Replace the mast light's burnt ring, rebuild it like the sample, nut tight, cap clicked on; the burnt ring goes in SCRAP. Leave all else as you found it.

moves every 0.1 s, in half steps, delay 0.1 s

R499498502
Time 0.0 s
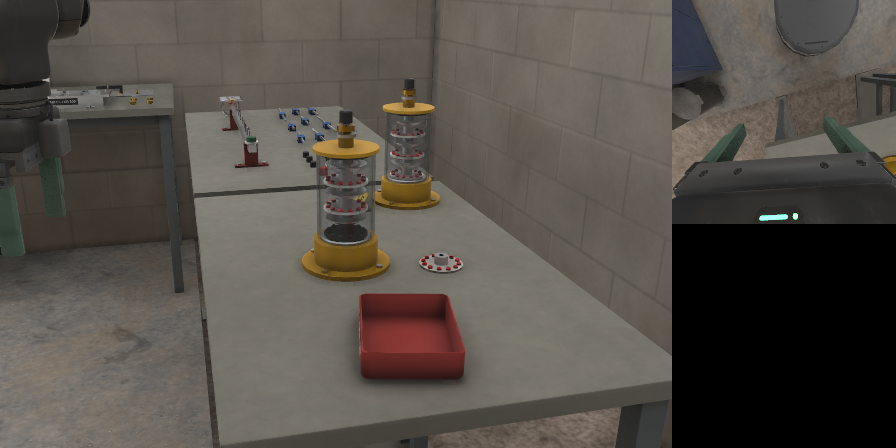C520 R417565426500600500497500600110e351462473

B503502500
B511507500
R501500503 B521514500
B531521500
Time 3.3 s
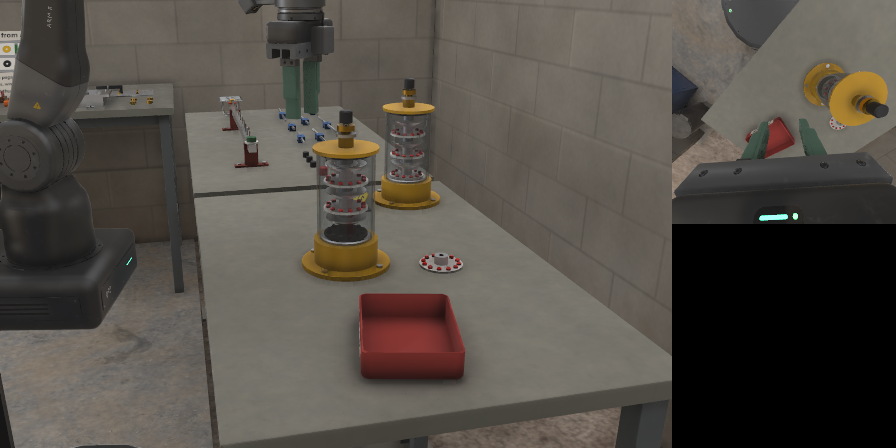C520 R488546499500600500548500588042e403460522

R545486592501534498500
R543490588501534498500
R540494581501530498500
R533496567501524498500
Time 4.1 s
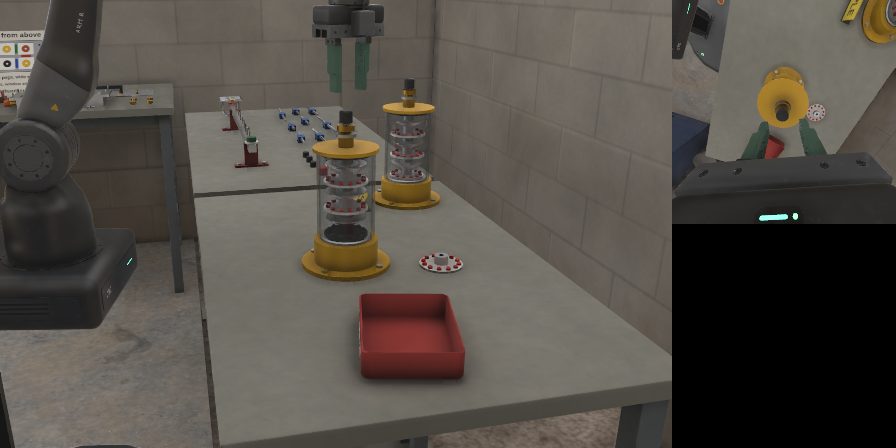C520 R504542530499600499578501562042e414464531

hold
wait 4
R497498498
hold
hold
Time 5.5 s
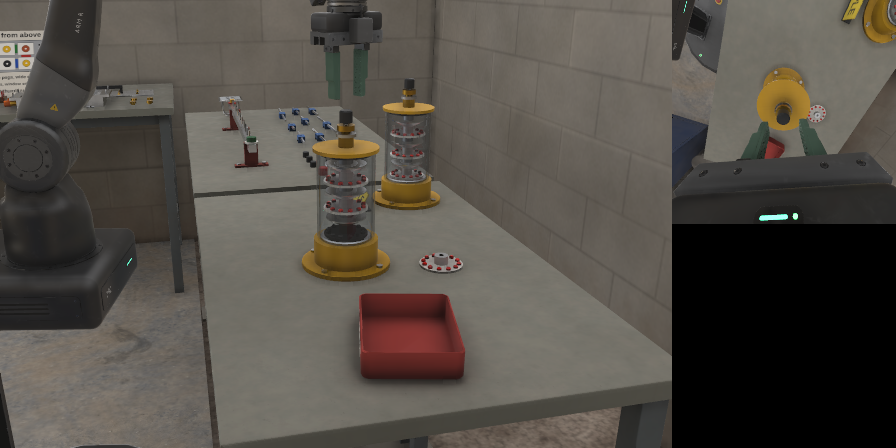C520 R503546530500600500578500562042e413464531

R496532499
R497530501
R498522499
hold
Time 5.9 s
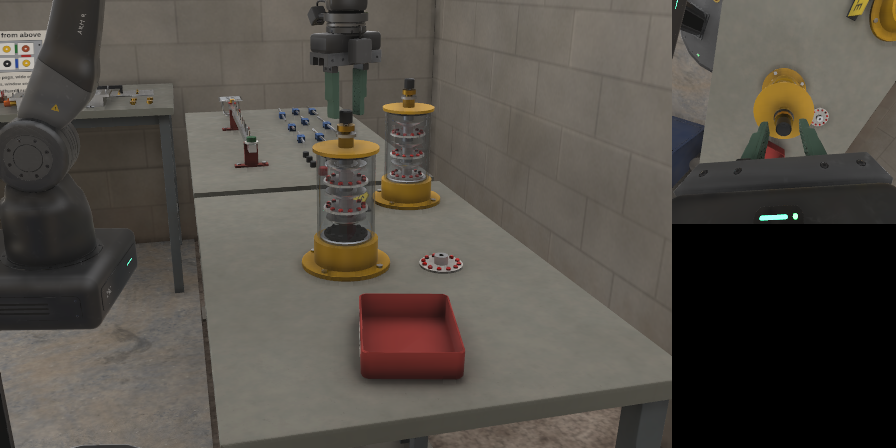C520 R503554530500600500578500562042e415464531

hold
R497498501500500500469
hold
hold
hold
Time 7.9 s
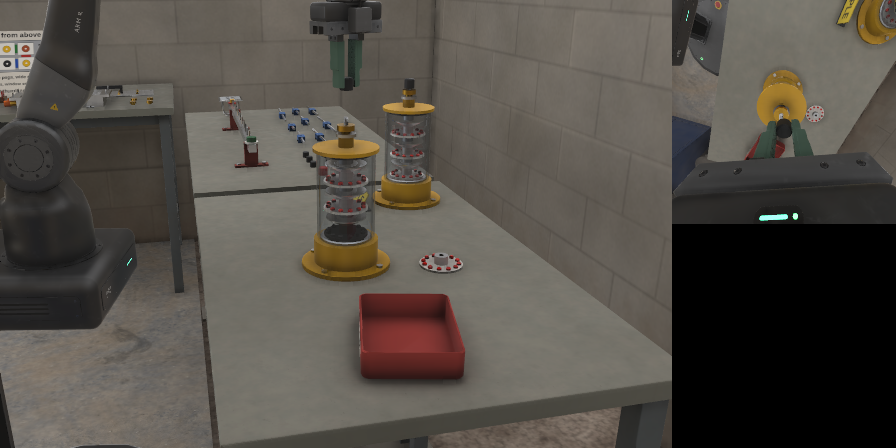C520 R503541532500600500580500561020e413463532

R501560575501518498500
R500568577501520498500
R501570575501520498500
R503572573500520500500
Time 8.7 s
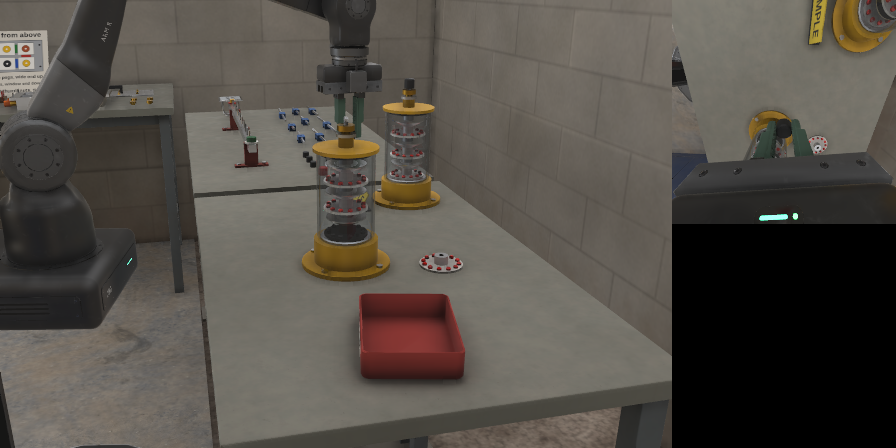C520 R505571565500600500594500533020e424471547

R501586550500520500500
R500590533500520500500
R499594516501520498500
R497594505501518498500
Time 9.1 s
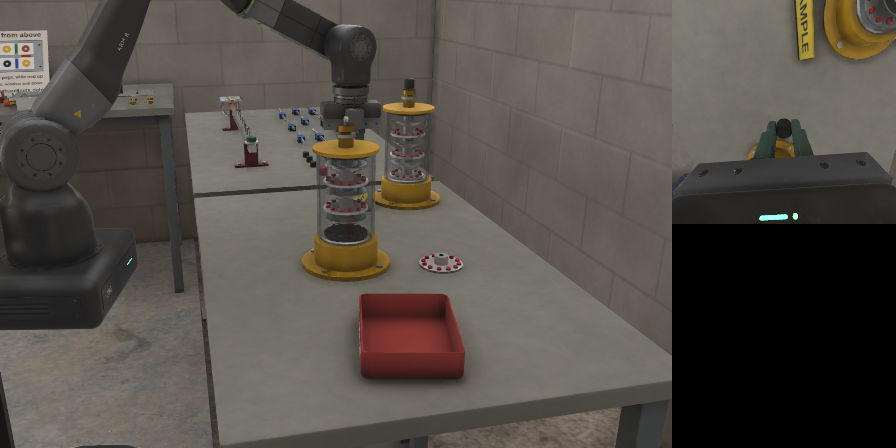C520 R506591576499600499599501517020e433478556

R498592499501514498500
R499576497500508500500
R499554497
R498538499
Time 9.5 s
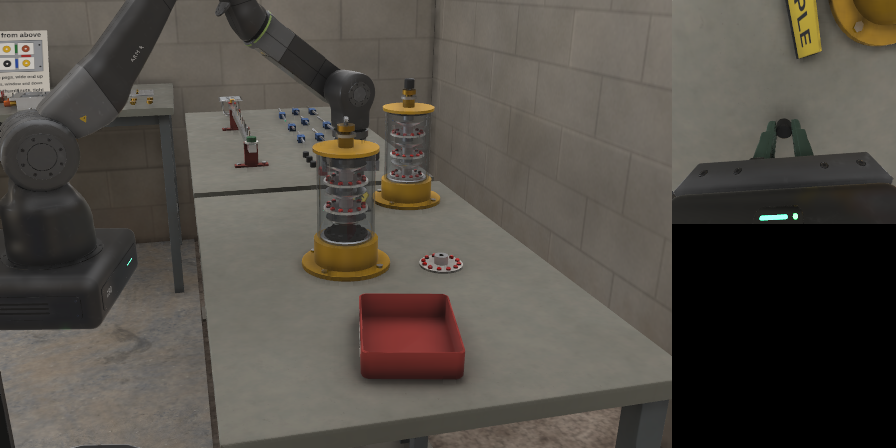C520 R506611577500600499600500506020e442487561

R497528498501500498521
R497514498
hold
hold
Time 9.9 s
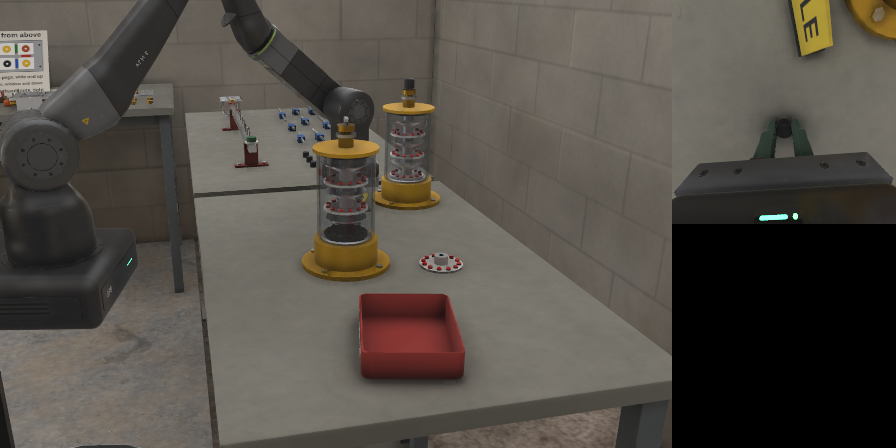C520 R505617577500600500600500506021e444490562

hold
hold
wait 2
R500474500
R500446500500500500505
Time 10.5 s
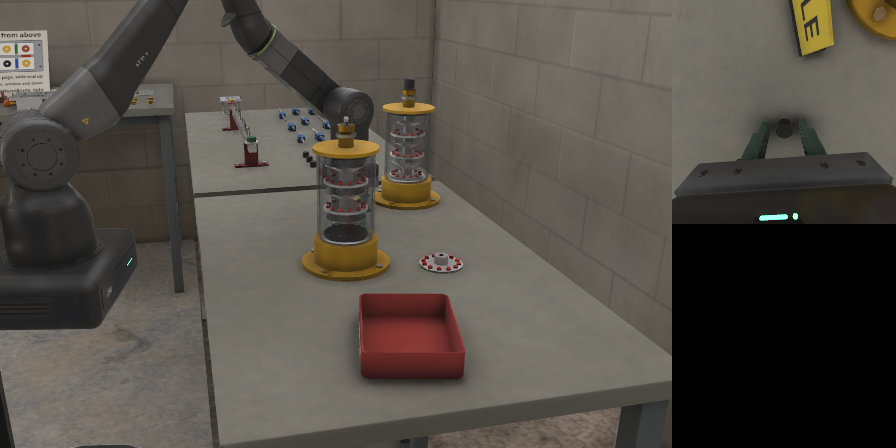C520 R505617577500600500600500506041e444490562

R497428498500504500500
R498420496500508500500
R499410497500512500500
R499402494500516500500
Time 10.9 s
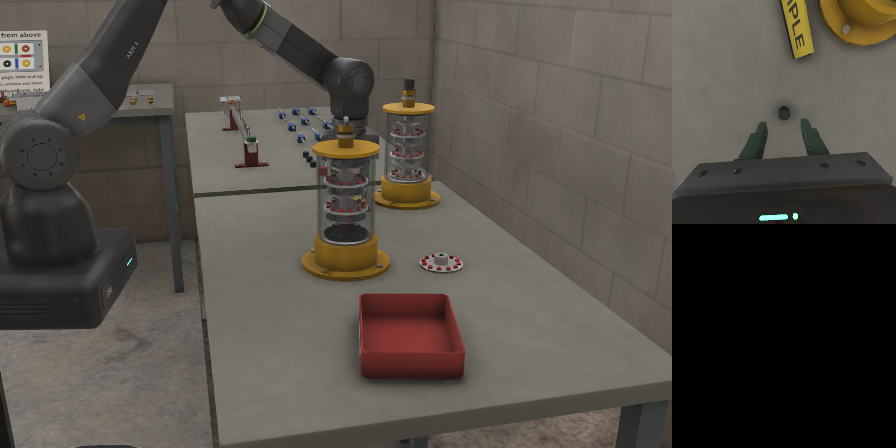C520 R505601577500600500600500502046e438483559

R496402476500522500500
R496406455500524500500
R495410437500524500500
R495416427500524500500
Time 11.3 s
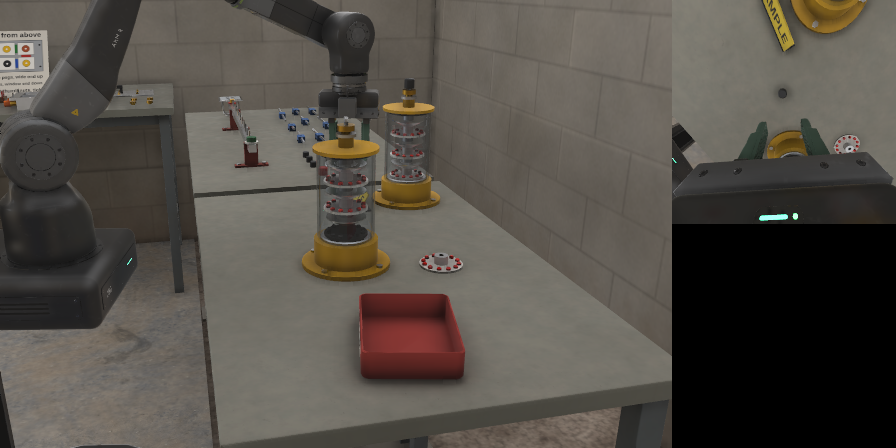C520 R505580570501600500599499486046e429474552

R494422422500524500500
R495426420499524502500
R494428417499524502500
R493430415500522500500
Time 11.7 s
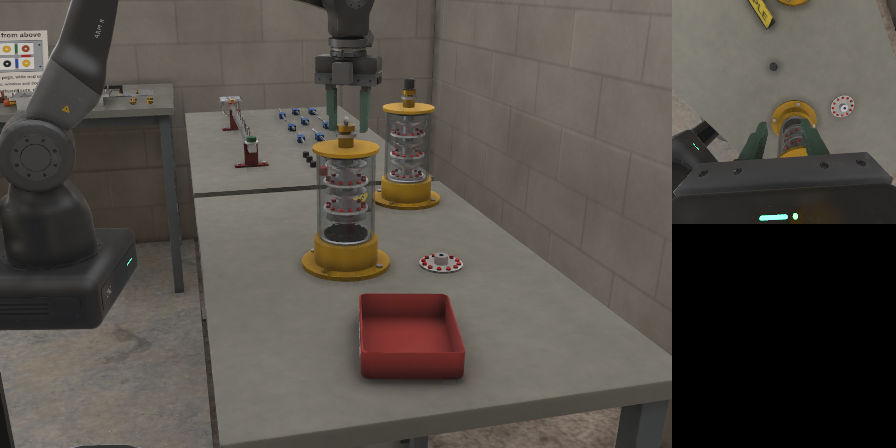C520 R504564556500600500595500470046e421468542

R495432413500522500500
R494442417500522500500
R494466432500518500500
R495490449498514499500
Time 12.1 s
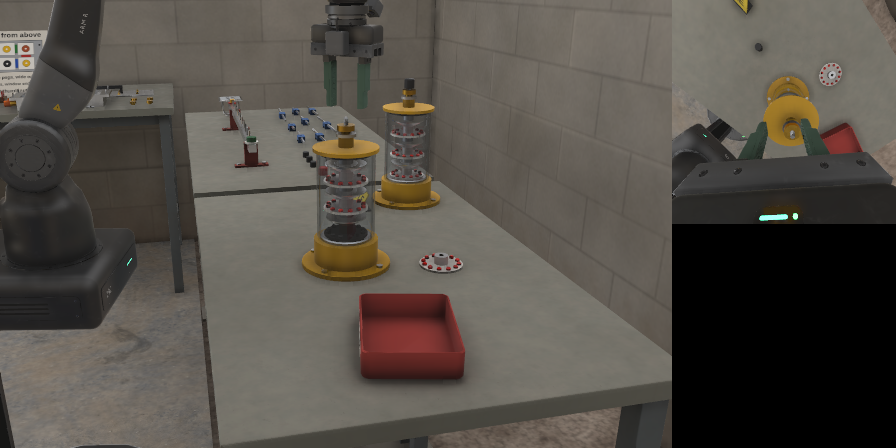C520 R503549535500600501588500452046e415464533

R497520472
R497542491499502502500
R498544499
R500534500
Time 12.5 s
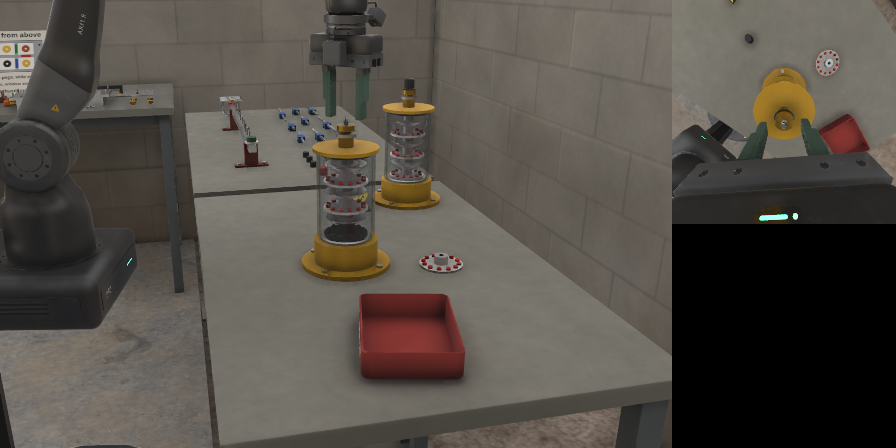C520 R503553530500600500585500448046e415464531

R498518499
hold
R497498501
R497498501501500498472
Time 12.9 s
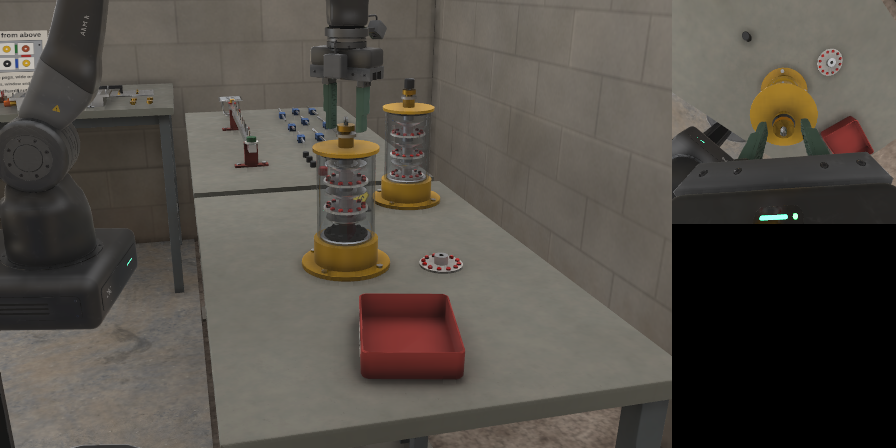C520 R503558530500600500585500448046e417465532

hold
hold
hold
hold
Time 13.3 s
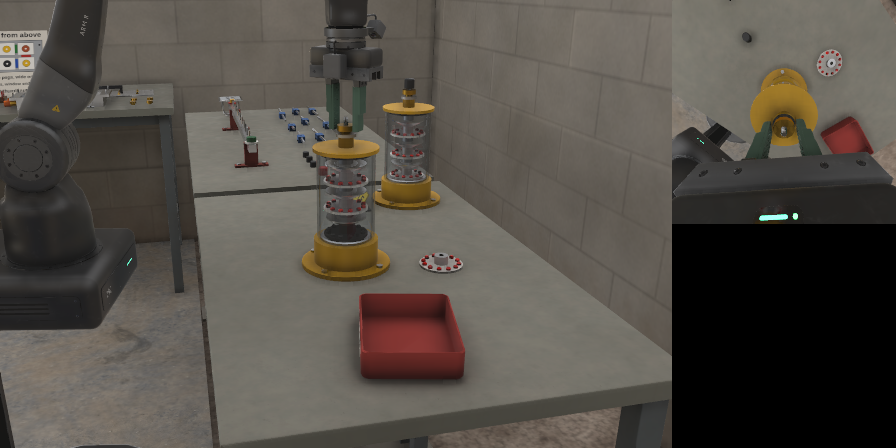C520 R503558530500600500585500448034e417465532

hold
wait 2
R498498499500456500500
R498498499500414500500
R498498499500400500500
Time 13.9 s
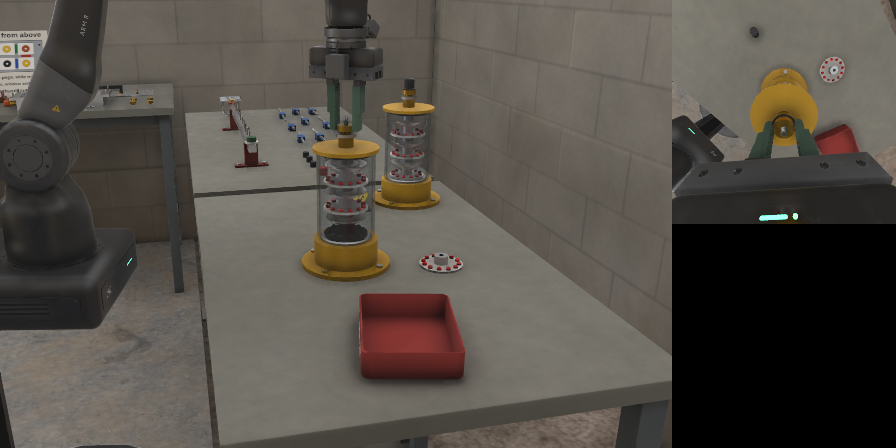C520 R503558530500600500595500469029e417465532

R498498499498398499500
R498498499498398499500
R498498499500398500500
R498498499500396500500
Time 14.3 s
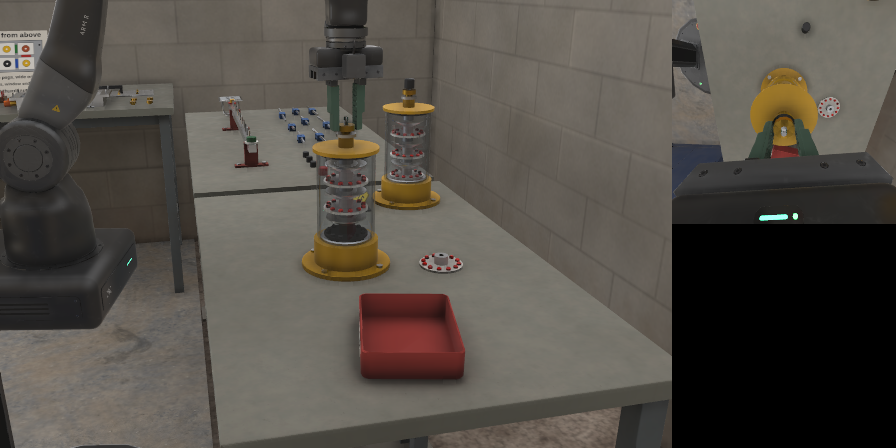C520 R503558530500600500594500535029e417465532

R498498499500396500500
R498498499500398500500
R498498499500398500500
R498498499500398500500
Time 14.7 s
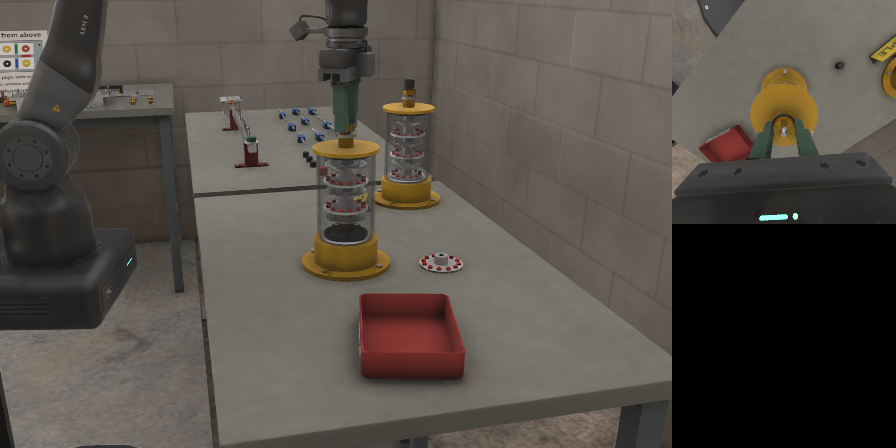C520 R503558530500600500532500595029e417465532

R498498499500398500500
R498498499500398500500
R498498499500398500500
R498498499500398500500
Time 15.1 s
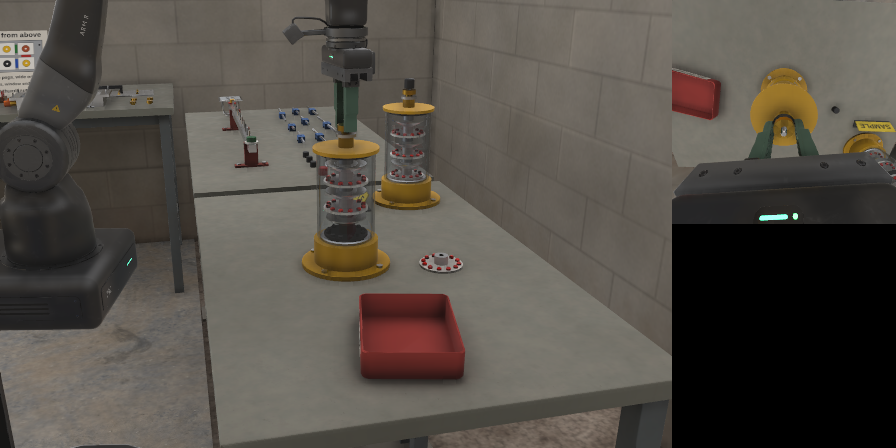C520 R503558530500600500465500594029e417465532

R497498501500398500500
R497498501500396500500
R498498499500396500500
R498498499500398500500
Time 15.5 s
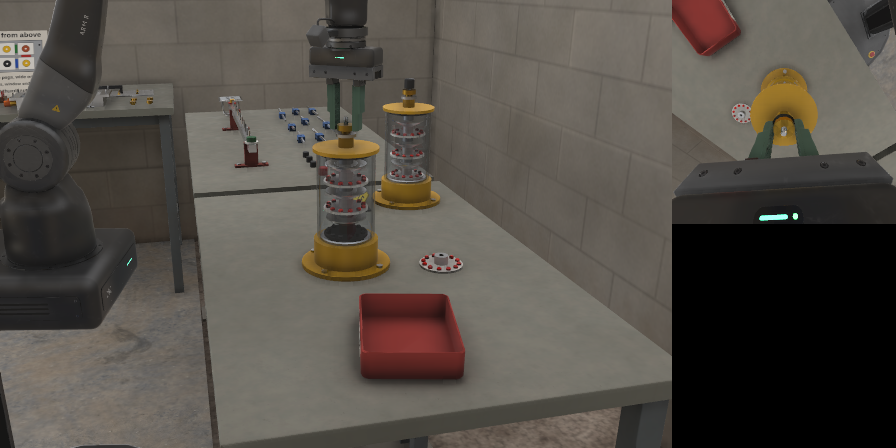C520 R503558530500600500405500533029e417465532

R498498499500398500500
R497498501500398500500
R497498501500398500500
R497498501500398500500
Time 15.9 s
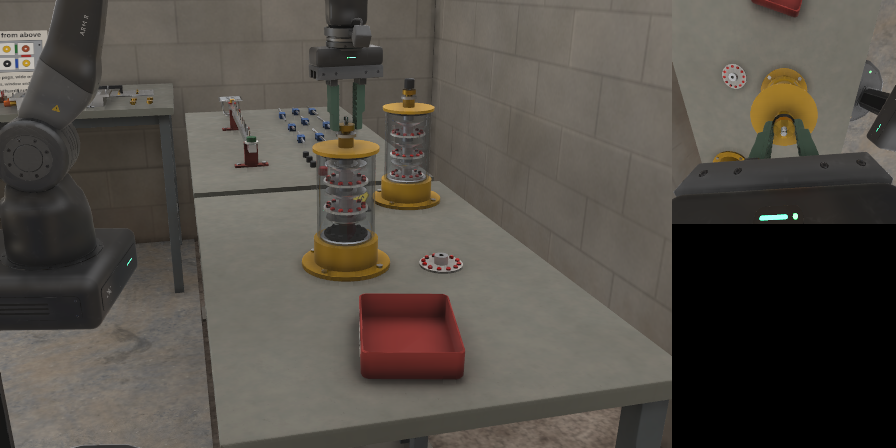C520 R503558530500600500410500457029e417465532

R497498501500398500500
R498498499500398500500
R498498499500404500511
R498498499500440500500
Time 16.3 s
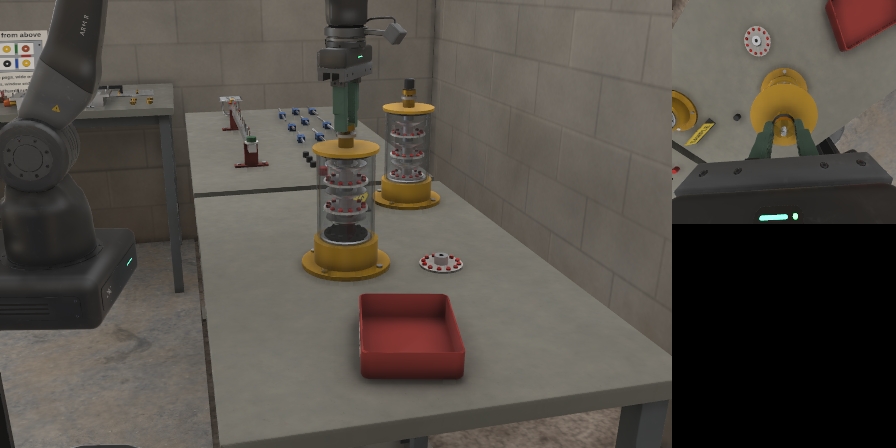C520 R503558530500600500457500410029e417465532

hold
hold
R497498501500506500500
R497498501500544500500
